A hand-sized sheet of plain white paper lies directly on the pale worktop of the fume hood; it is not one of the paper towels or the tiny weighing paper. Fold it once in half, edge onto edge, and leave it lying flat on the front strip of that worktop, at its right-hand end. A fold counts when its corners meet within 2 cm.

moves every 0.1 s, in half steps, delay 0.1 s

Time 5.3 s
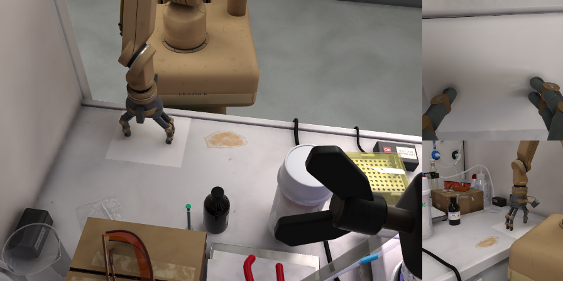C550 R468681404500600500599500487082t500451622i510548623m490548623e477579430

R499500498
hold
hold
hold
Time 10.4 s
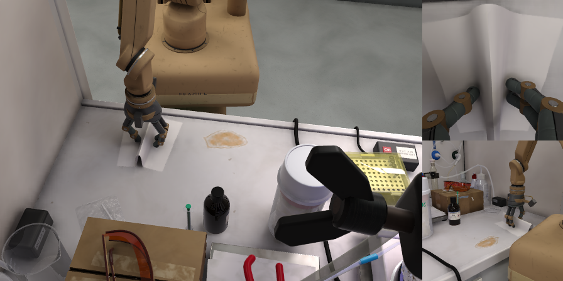C550 R468681401500600500599500487028t500479622i510521623m490521623e477580429

hold
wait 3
R500498500
R502494499
hold
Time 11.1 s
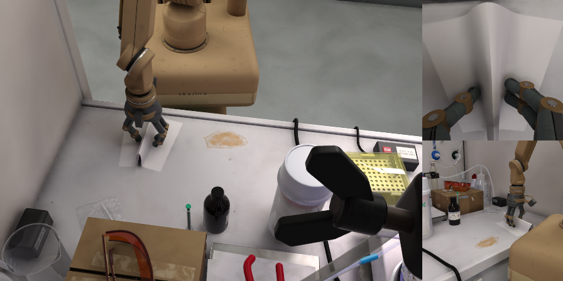C550 R468680401500600500599500487026t500479622i510520623m490519623e477580429

R499498498
hold
hold
Rt500508500i500493500m500492500
Rt500513500i500487501m500488500
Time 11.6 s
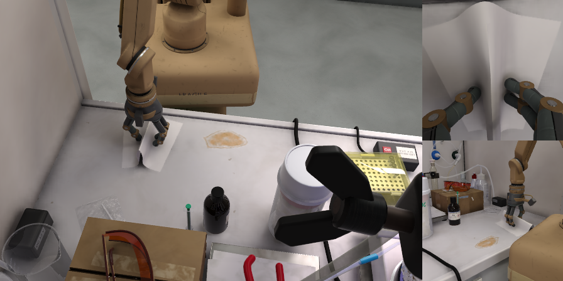C550 R468680400500600500599500487025t500480622i510520623m490519623e477579429

hold
hold
Rm500496500
hold
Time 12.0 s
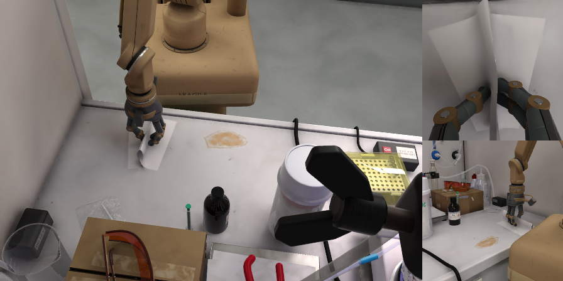C550 R468680400500600500599500487003t500491622i510508624m490508623e477579429

hold
hold
hold
hold
R496482498500502503500
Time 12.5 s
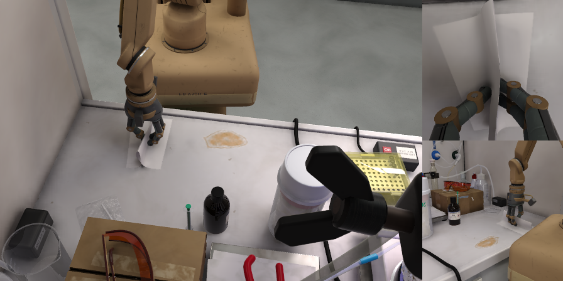C550 R468680400500600500599500487001t500492622i510507624m490507623e477579429

R494466499501502507500
R489460499503500516500
R482460500503500523500
R474466500504500527500
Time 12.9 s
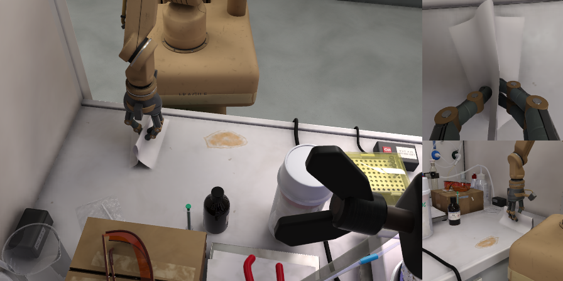C550 R467674401494600501599507486001t500492622i510507624m490507623e479576433

R467472501504500530500
R463478502505500532500
R461484503505500532500
R457492501505500532500
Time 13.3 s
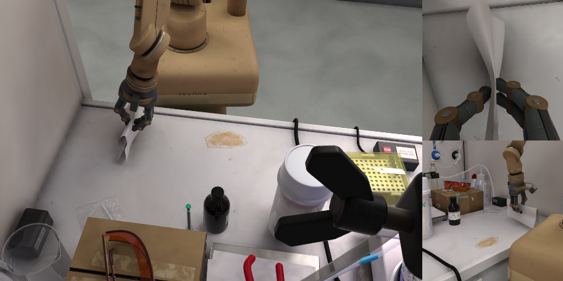C550 R460667401472596504595529487000t500492622i510507624m490507623e483574435

R453500502504500533500
R448504503504500533500
R448506503505500532500
R451508504505500532500
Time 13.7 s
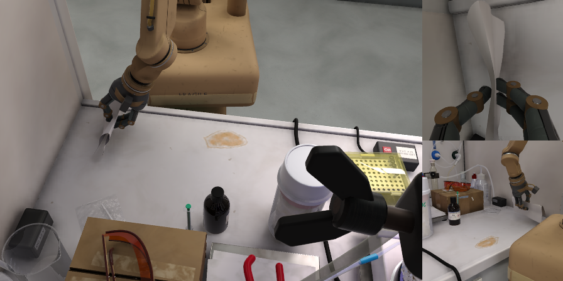C550 R450666402450586507585551488000t500492622i510507624m490507623e483576432

R456512503504500533500
R468526502503500529500
R483540501503500523500
R492544499502500519500
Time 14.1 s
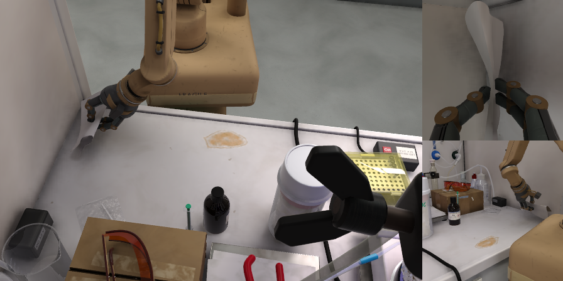C550 R441669403431572510571569490000t500492622i510507624m490507623e483583425

R499538498502500512500
R500522500501500507500
hold
hold
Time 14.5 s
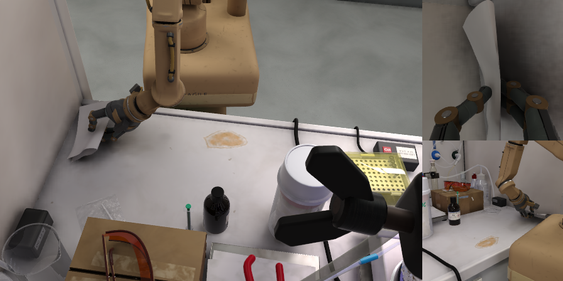C550 R440676403424564511563577491000t500492622i510507624m490507623e484591418

hold
Rt500495500i500505500m500505500
R499498498500500497500t500489500i500511500m500511500
R502496499501500494500t500484500i500516500m500516500
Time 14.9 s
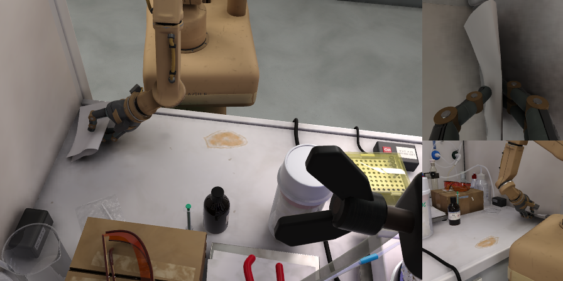C550 R440676403424564511563577491004t500490622i510509624m490509623e484591418

R504496499498500491500t500482500i500518500m500518500
R509496498497500487500t500481500i500519500m500519500
R513498497499500483500t500481500i500520500m500520500
R516498497498500478500t500481500i500520500m500520500
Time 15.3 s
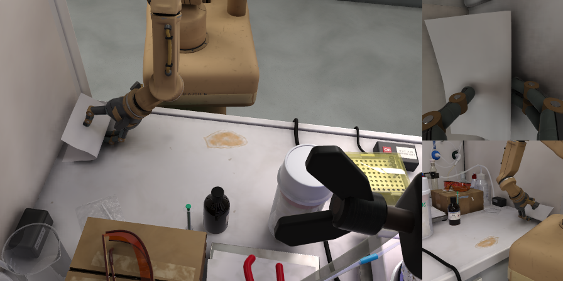C550 R442676403429570510569571490044t500470623i510528624m490528624e484588420

R517496496497500474500t500484499i500516499m500516499
R522496495496500470500i500516499m500516499
R525494495496500467500i500515498m500515498
R527490496497500464500t500498500i500513498m500513498
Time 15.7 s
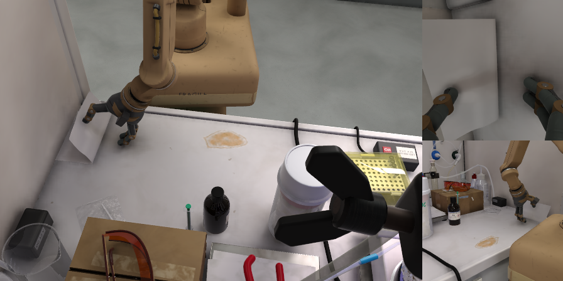C550 R447675402445583508582556488077t500452622i510544624m490544623e482583424

R532486495493504462500i500506499m500505499
R533484493484526459500i500499500m500498500
R533482493479552458500i500496501m500496501
R528486493477576462500m500496501
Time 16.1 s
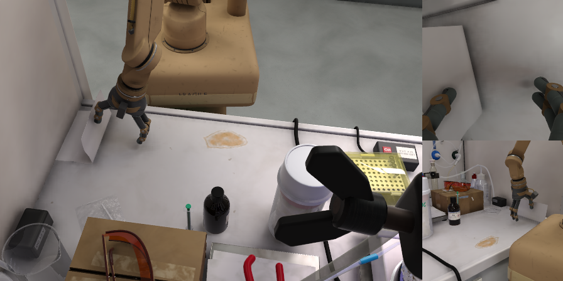C550 R455672401472596505592528472086t500451622i510551622m490551622e480578431

R520492496479592465500
R513498497484602471500i500498500
R506502498491606479500
R499504498497602490500
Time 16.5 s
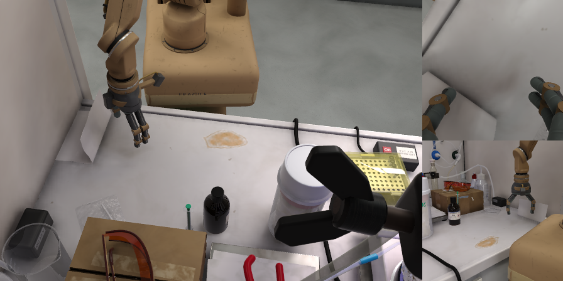C550 R459670400497600501553502415083t500451622i510548623m490548623e476576435

R496506501499592496500
R494506499500572500500
R493504501500552500500
R494502499500528500500
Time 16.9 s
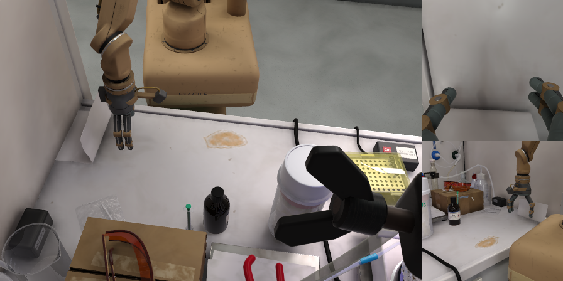C550 R459671400500600500493500400082t500451622i510547623m490548623e474577434

R497502500
hold
hold
R481502502
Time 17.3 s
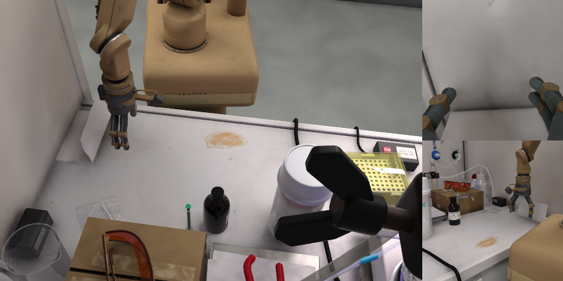C550 R458671400500600500486500401082t500451622i510547623m490548623e474577434

R462506507
R451508509
R447508507
R451508506
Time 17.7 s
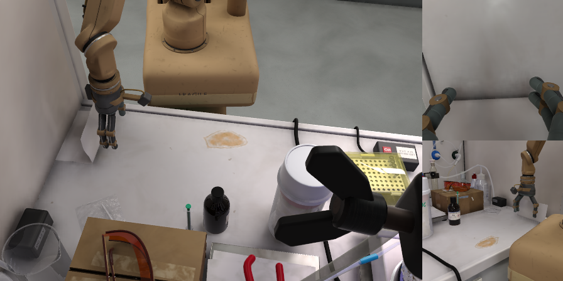C550 R450673402501600500486500401082t500451622i510547623m490548623e470578434

R460510504
R467516504
R473520501
R482520500
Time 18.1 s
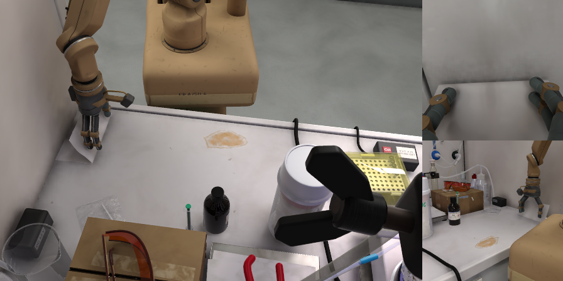C550 R442676403501600500486500401082t500451622i510547623m490548623e465581434

R489518499
R496512501
hold
hold
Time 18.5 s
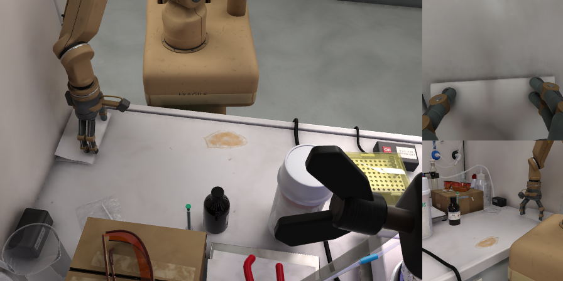C550 R440679404500600500486500401082t500451622i510547623m490548623e462584432

hold
R499500498
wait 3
R500506497
R502512499
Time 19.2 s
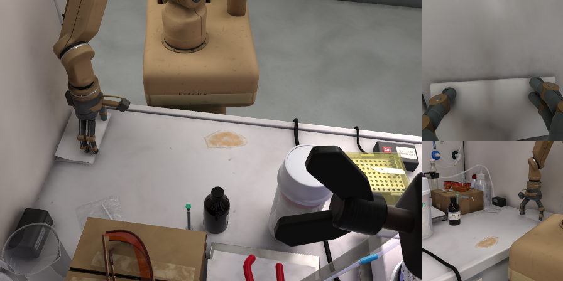C550 R440679404500600500486500401082t500451622i510547623m490548623e462583432

R502512499
R500510500
hold
R502504499
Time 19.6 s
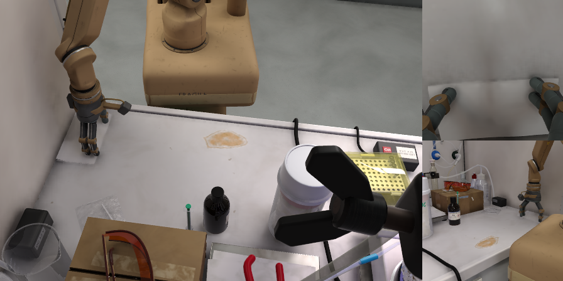C550 R440681404500600500486500401083t500451622i510548623m490548623e462584432

R505504496
R510504497
R525502495m500499500
R539502494
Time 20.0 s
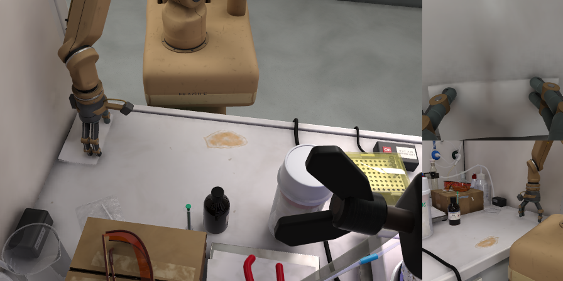C550 R442681403500600500486500401083t500451622i510548623m490548623e463584431

R551502492
R558502492m500499501
R561502492i500500501
R558502492
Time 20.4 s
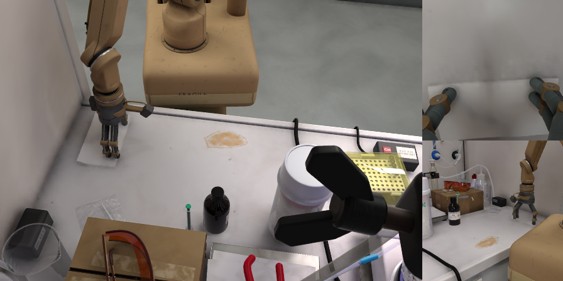C550 R453681402499600500486500401082t500451622i510548623m490548623e468582430

R548502492t500501500
R538502493m500498500
R523502497
R512502498t500500501
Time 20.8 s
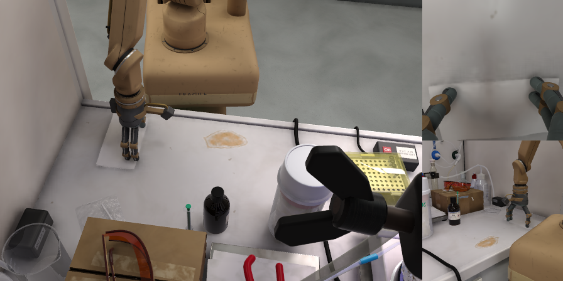C550 R463681400499600500486500401082t500452622i510548624m490548623e474581429

Rt500499500m500498500
Ri500499499
hold
hold
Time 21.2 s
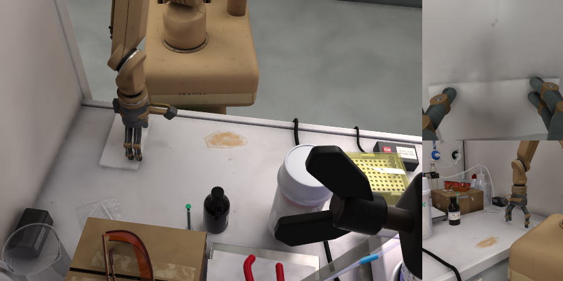C550 R464681400500600500486500401082t500451622i510548623m490547623e475580429

hold
R499496498t500503500i500496500m500496500
R502488499t500509500i500491500m500491500
R507478499500492500500t500512500i500487500m500488500
R510470500501480502500t500510500i500487500m500488500
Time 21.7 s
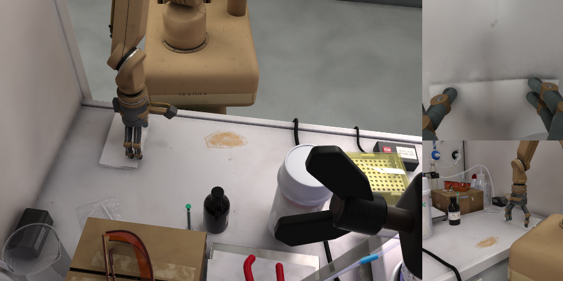C550 R464679400500600500486500401076t500453622i510544623m490544623e475580430

R515466503504454505500t500507500i500493500m500489500
R521464506505428509500t500505500i500495500m500495500
R523466509508408516500t500505500i500496500m500496500
R520472512513396523500t500506500
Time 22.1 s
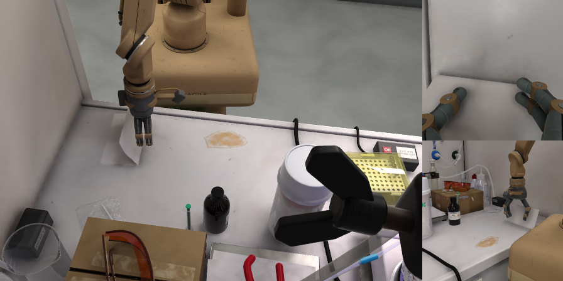C550 R468672401496600501519502402054t500464622i510533623m490532623e480575434

R514480514520394525500t500511499i500487499m500486498
R506486513527396527500t500501500i500499500m500499500
R500496510529410526500t500508499i500495500m500495500
R498504507526428523500t500498501i500504501m500505501
